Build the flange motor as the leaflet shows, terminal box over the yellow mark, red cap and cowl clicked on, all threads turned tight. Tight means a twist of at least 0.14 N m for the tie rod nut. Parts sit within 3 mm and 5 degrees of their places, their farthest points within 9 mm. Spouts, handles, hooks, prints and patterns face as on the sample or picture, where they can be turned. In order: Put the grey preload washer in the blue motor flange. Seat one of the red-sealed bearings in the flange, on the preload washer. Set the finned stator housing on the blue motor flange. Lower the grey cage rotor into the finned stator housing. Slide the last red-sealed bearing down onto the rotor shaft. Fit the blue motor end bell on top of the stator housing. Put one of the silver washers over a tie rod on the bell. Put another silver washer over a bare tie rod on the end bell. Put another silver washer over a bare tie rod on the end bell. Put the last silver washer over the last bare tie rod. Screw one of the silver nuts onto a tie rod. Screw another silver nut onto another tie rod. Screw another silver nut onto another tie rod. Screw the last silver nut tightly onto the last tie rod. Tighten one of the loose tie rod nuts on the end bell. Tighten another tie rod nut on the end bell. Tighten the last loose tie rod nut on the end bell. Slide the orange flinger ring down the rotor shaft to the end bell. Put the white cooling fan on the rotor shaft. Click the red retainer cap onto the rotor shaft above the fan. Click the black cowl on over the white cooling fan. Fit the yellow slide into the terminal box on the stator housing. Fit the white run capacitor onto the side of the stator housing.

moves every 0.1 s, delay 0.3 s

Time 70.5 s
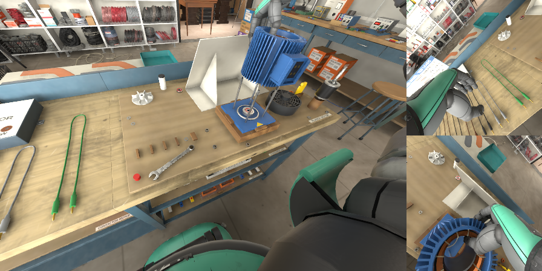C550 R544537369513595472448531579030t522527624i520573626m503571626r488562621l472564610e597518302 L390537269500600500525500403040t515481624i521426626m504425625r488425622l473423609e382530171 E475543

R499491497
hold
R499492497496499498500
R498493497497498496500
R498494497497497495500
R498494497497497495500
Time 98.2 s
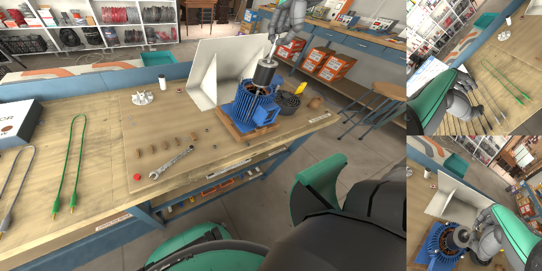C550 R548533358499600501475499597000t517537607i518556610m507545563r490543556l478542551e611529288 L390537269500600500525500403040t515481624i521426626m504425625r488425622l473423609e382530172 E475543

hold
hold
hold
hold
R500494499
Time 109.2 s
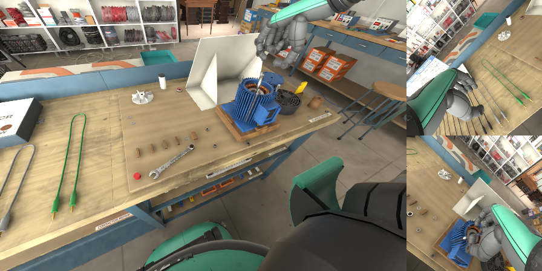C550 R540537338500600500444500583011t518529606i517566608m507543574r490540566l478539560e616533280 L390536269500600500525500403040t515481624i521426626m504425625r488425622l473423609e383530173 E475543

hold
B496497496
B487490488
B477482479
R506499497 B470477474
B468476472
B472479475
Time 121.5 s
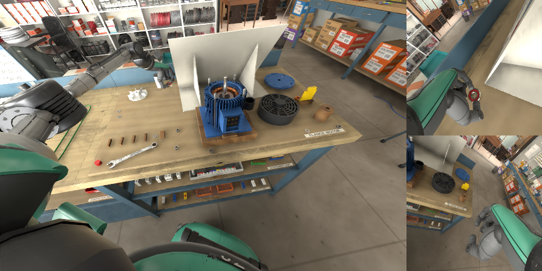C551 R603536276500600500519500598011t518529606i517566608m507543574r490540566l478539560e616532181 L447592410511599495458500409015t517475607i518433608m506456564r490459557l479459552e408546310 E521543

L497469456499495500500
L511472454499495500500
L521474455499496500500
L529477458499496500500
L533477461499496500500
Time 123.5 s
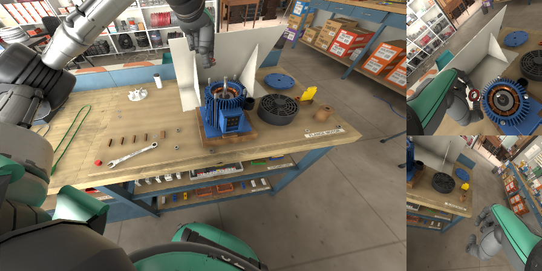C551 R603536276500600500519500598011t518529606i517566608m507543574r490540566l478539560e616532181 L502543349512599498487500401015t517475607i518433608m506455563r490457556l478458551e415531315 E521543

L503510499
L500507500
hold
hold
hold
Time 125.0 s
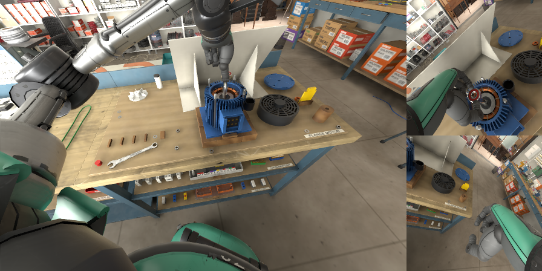C551 R603537276500600500519500598011t518529606i517566608m507543574r490540566l478539560e616533181 L511552347512599499490500401015t518474606i517433609m506455563r490457556l478458551e422534318 E521543

hold
Li503515493
hold
hold
L500504500
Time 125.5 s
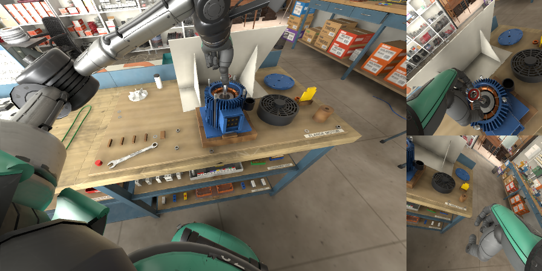C551 R603537276500600500519500598011t518529606i517566608m507543574r490540566l478539560e616533181 L511554347512599499490500401015t518474606i517433609m506455563r490457556l478458551e422535317 E521543

L500509500
L500515500
L500518500
L500517500
L500513500
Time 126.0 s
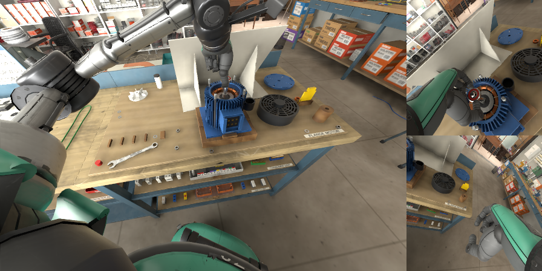C551 R603537276500600500519500598011t518529606i517566608m507543574r490540566l478539560e616533181 L511556347512599499490500401015t518474606i518433609m506455563r490457556l478458551e422536317 E521543

L500507500
L500503500
hold
hold
hold
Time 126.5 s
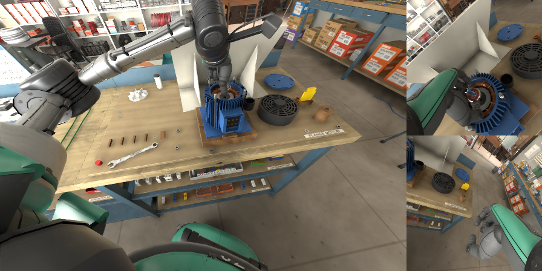C551 R603537276500600500519500598011t518529606i517566608m507543574r490540566l478539560e616533181 L511563347512599499490500401014t518474606i518434608m506455563r490457556l478458551e420539317 E521543

Lt500490496i501511496
L500499500t500497499i500504499
Lt500501500i501500500
L500498500t500502500i501499500
L500498500i500499500
L501497500500500501500t500503499i500498499
L502495500t500497499i500503498m500501511r500503510l501503509
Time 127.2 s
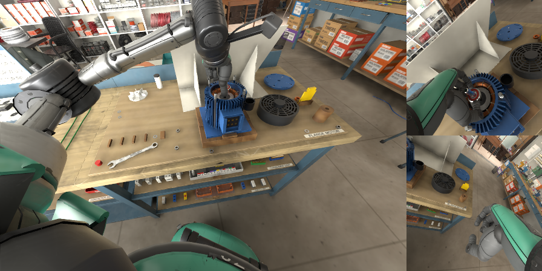C551 R603537276500600500519500598011t518529606i517566608m507543574r490540566l478539560e616533181 L511563347512599499490500401016t518475607i518432609m506455563r490457556l478458551e420539317 E521543

L502495500501500501500t500491498i501509497m500501509r500502508l501502507
L501496500t501486496i502513495m500500503r500501503l500500502
L500497500t501485495i502514494m500500497r500500497l500500497e499495500
Lr500500497l501500498
L500498500t501485494m500500497r500500497l501499498
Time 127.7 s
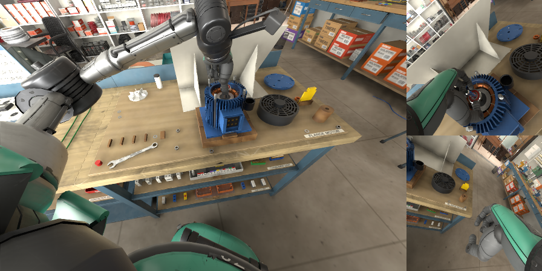C551 R603537276500600500519500598011t518529606i517566608m507543574r490540566l478539560e616533181 L512561347510599499490500401015t517475606i518433607m506457571r490460563l479461557e422538317 E521543

Lm500500497r500499497l501499498
L500501500m500500497
L500505500m500500497r499499498l500500498
L500508500
L500510500
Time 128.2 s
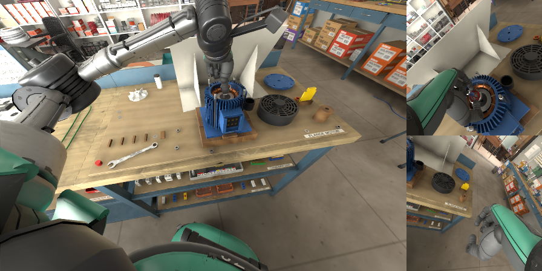C551 R603537276500600500519500598011t518529606i517566608m507543574r490540566l478539560e616533181 L512560347510599499490500401014t518474608i517433608m506456567r490459559l479460554e422537317 E521543

L500512500m500499499r500499499l500499499
L499515500
L499516500
L500514500
L500513500
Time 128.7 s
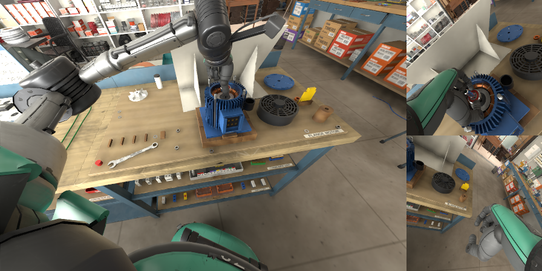C551 R603537276500600500519500598011t518529606i517566608m507543574r490540566l478539560e616533182 L512562347511599500490501401015t518475607i517433607m506456563r490458557l479459552e421538317 E521543

L500513500499500501500
hold
Lt500486495i502510495r500499499
Lt500489496i501505499
L502506499t500492497i500502500
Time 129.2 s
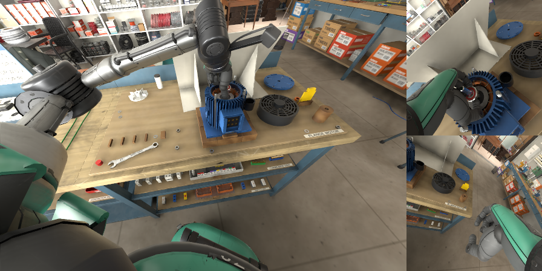C551 R603537276500600500519500598011t518529606i517566608m507543574r490540566l478539560e617533182 L511567347510599498490499400006t518469606i519443605m506454560r490458556l478459551e421540317 E521543

L502506499t500496499i500500501
L502502500t499498499i499499501
L502495500t499500499i500498501m500501502r500500501
L502482500t499501499m500501503r500501502l500500502
L502468500t500499499m500501504r500501503l501501503
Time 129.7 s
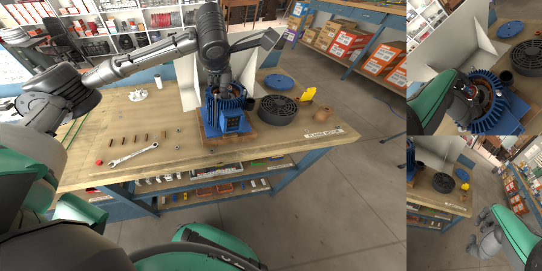C551 R603536276500600500519500598011t518529606i517566608m507543574r490540566l478539560e617533182 L511567347511599499490500400003t519467606i519443605m506454562r490457556l478459551e421540317 E521543

L501458499t500499499i499499500m500501504r500501503l501501503
L500461499t500498500i500502500m500501504r500501503l501501503e508482503
L500469499t500500499i500499499m500500504r500501503e505484502
L500481500m500500503r500501503l500501502
L500492500i500498500m500500503
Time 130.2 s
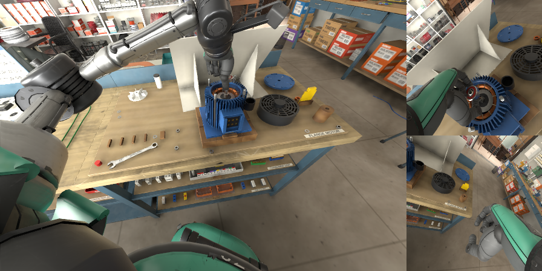C551 R603536276500600500519500598011t518529606i517566608m507543574r490540566l478539560e616533181 L512557347510599499490500400005t518468606i518439608m506456566r490458559l479459554e423536317 E521543

Lt500499500i500502500l500500501
Lt500500501i499500500r500500501l500500501
Lt500501501i500499501m500500502r500500502l500500502
Lt500502500m500500503
Li500499500r500500502l500500502
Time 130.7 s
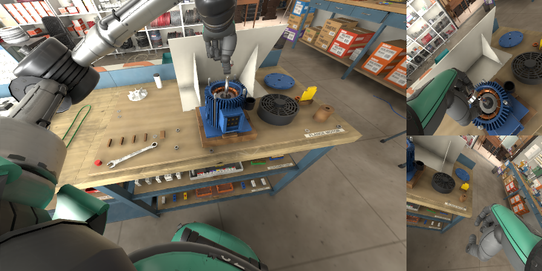C551 R603536276500600500519500598011t518529606i517566608m507543574r490540566l478539560e616532181 L512548346510599499490500401005t518467606i518439607m506457571r490459563l479461557e424531318 E521543

Lm500500502r500500502
hold
hold
hold
Lt500499500
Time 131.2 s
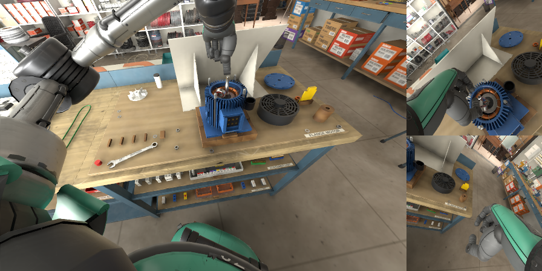C551 R603536276500600500519500598011t518529606i517566608m507543574r490540566l478539560e616532181 L512548346510599499490500400007t518469606i518438608m506457574r490460565l478461559e424532318 E521543

hold
L502499500501500502500
L505497499501501506500
L509496497502502511500e521485504
L512496495503503515500e526476503
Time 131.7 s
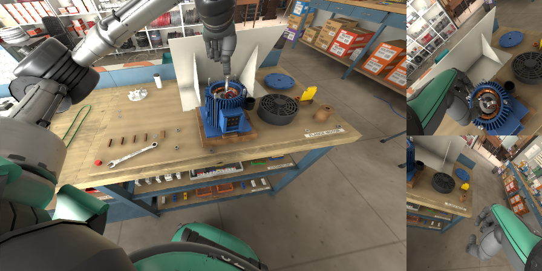C551 R603536276500600500519500598011t518529606i517566608m507543574r490540566l478539560e616532181 L511548346510599499490500400006t518469606i518437608m506457574r490459566l478461559e424532318 E521543

L514496494503503518500e528471501
L514498493503503518500e532471499
L514500492503503518500e531473497
L513502493503503518500e531475496
L513501493503503518500e531477493
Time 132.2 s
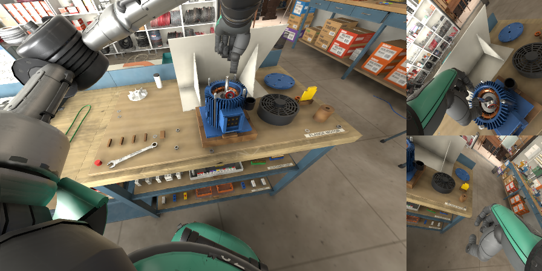C551 R603536276500600500519500598011t518529606i517566608m507543574r490540566l478539560e616532181 L515546345489599502486501401006t518468606i518437608m506457574r490459566l478461559e435523319 E521543

L514502492503504518500e533479491
L512502493503503516500e529478489
L510503494502502512500e523481489
L506500497501502507500e515487492
L502501498500501503500e506496497
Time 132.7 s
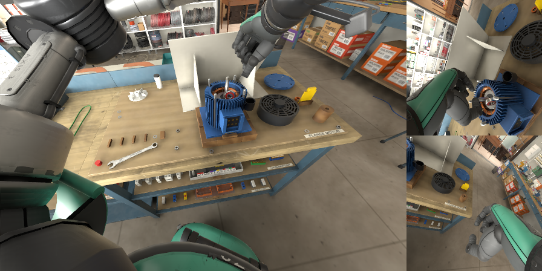C551 R603536276500600500519500598011t518529606i517566608m507543574r490540566l478539560e616532181 L522547341457590509480501402006t518468606i518437608m506457574r490459566l478461559e452510316 E521543

Le500498499
hold
hold
Lt500501502i499498503
Lt500509510i497489512
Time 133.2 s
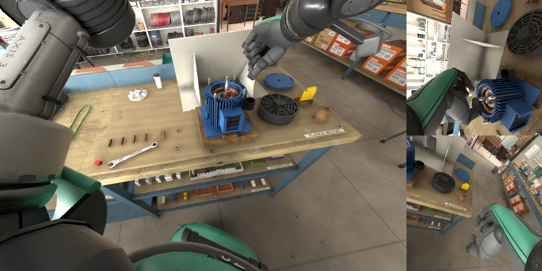C551 R603536276500600500519500598011t518529606i517566608m507543574r490540566l478539560e616532181 L524547340447584512478500402006t518468606i518437608m506457574r490459566l478461559e459504313 E521543

Lt501521517i497473517
Lt500532515i497465511
Lt498531507i500472503
Lt498522500
Lt497511498i501495499
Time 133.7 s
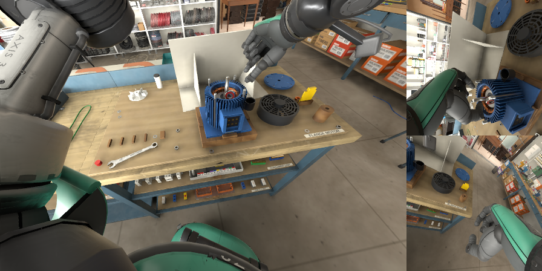C551 R603536276500600500519500598011t518529606i517566608m507543574r490540566l478539560e616532181 L524547340447584512478500402042t518490623i514409625m506457575r490459566l478461559e459504313 E521543

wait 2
Lt500496501i500503501
Lt500490502i500509502
Lt500488501i500511501
Lt500488500i500512500
Lt500491500i500511500
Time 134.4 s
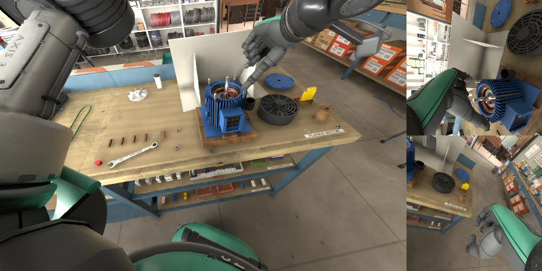C551 R603536276500600500519500598011t518529606i517566608m507543574r490540566l478539560e616532181 L524547340447584512478500402070t515511623i515395624m506457575r490459566l478461559e459504313 E521543

Lt500490500i500512500
Lt500488500i500513500
Lt500490500i500512500
Lt500491500i500512500
Lt500492500i500511500
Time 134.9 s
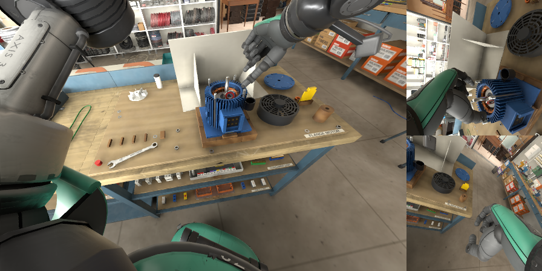C551 R603536276500600500519500598011t518529606i517566608m507543574r490540566l478539560e616532181 L524547340447584512478500402042t515493625i515415625m506457575r490459566l478461559e459504313 E521543

Lt500491500i500505500
Lt500500499i500502500
Lt500493498i501510498m500500498r500500499l501500499
Lt500497500i500502500m500499500r499500500l501500500
Lm500500501
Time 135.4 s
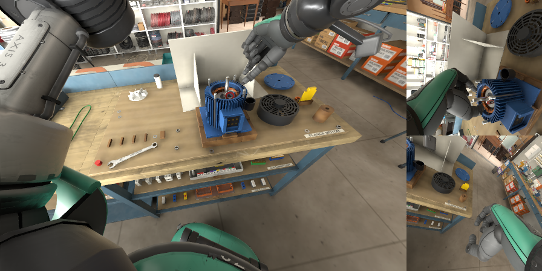C551 R603536276500600500519500598011t518529606i517566608m507543574r490540566l478539560e616532181 L524547340447584512478500402019t515478625i515432625m506457575r490459566l478461559e459504313 E521543

Li499498501m500500501
L499500500t501491498i501509498m500500499r500500499l500500499
L497503501t500498500i500499500m500500499r501500500l500501500
L496506501i500497500e495496499
L495508501m500500501l500500501e496494498
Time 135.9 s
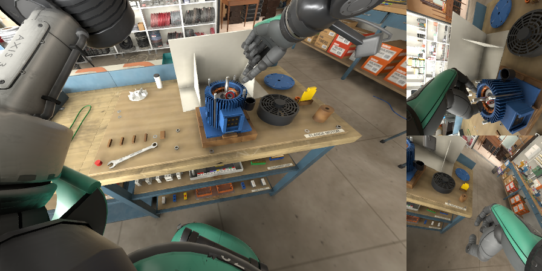C551 R603536276500600500519500598011t518529606i517566608m507543574r490540566l478539560e616532181 L524547340447584512478500402013t515474625i515434626m506457575r490460566l479461559e459504313 E521543

L494508501e496494498
L494509501e494496499
L494508501e494496499
L494508501e497497499
L495506501e497497499
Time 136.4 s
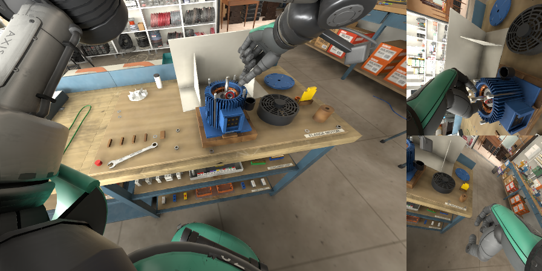C551 R603536276500600500519500598011t518529606i517566608m507543574r490540566l478539560e616532181 L522550340447584512478500402011t515472624i515434625m506456574r491460566l479461560e457503313 E521543

hold
hold
hold
L500505500e501498499
L499509500e500496498
